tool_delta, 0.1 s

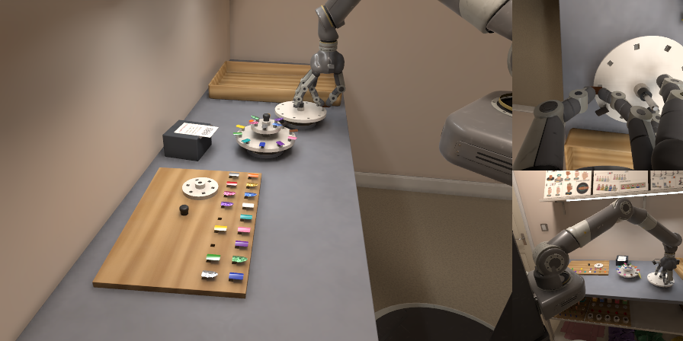R 251 489 1348, 5 100 0, -100 5 7, 3, tips 0 -16 176, 30 100 174, 0 11 178, -30 100 173. Base. Camera 580, 1 50 87, 100 -2 0

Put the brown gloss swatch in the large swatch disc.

R500500504500500500497t500506498i500500500m500493497r500500500 B500500500
